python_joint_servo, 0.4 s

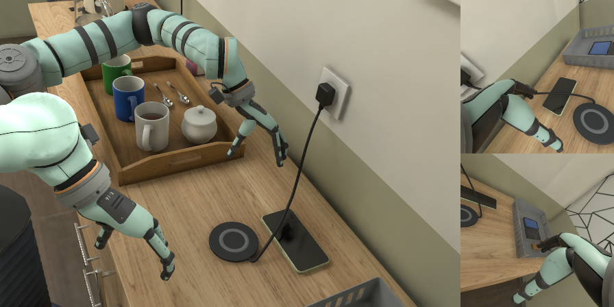R joints 156 54 -114 106 -103 72 -120, 558 -54 1007, 0 0 -100, 100 0 0, 81, tips 13 -10 103, 18 89 104, 3 90 105. L joints 94 85 -59 100 103 -78 88, 634 286 945, 3 -33 -94, -95 -29 7, 81, tips 13 10 103, 18 -89 104, 3 -90 105. Torso joints 108. Camera 754 -374 1490, -20 75 -63, 94 33 10
right.servo_j([2.728, 0.935, -1.997, 1.850, -1.806, 1.256, -2.091])
right.gripper.move(0.081)
right.move_thumb(0.013, -0.010, 0.103)
right.move_index(0.018, 0.089, 0.104)
right.move_middle(0.003, 0.090, 0.105)
left.servo_j([1.645, 1.482, -1.035, 1.752, 1.803, -1.369, 1.541])
left.gripper.move(0.081)
left.move_thumb(0.013, 0.010, 0.103)
left.move_index(0.018, -0.089, 0.104)
left.move_middle(0.003, -0.090, 0.105)
torso.move(0.108)

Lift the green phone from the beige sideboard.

right.servo_j([2.727, 0.936, -1.997, 1.849, -1.806, 1.255, -2.092])
left.servo_j([1.700, 1.382, -1.081, 1.695, 1.740, -1.470, 1.667])
